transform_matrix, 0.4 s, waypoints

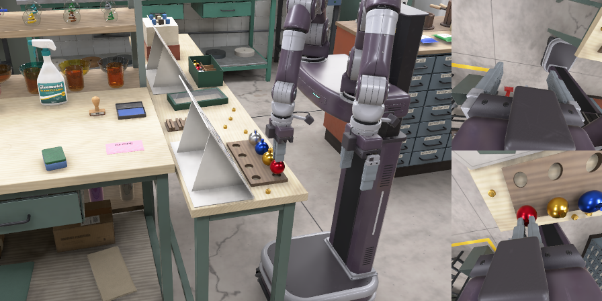R 298 146 83, 0 0 -100, 0 -100 0, 11. L 239 499 225, 0 0 -100, 0 -100 0, 94. Base. Camera 830 1361 841, -24 -84 -49, -96 27 2
right matrix: 1.000 -0.003 -0.004 0.298 -0.003 -1.000 -0.002 0.146 -0.004 0.002 -1.000 0.083; gripper: 0.011
left matrix: 1.000 0.000 -0.002 0.239 0.000 -1.000 -0.002 0.499 -0.002 0.002 -1.000 0.225; gripper: 0.094
base: 0.000 0.000 0.000

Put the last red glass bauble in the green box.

right matrix: 1.000 -0.002 -0.002 0.297 -0.002 -1.000 0.000 0.146 -0.002 0.000 -1.000 0.159; gripper: 0.008
left matrix: 1.000 0.000 -0.002 0.239 0.000 -1.000 -0.001 0.499 -0.002 0.001 -1.000 0.225
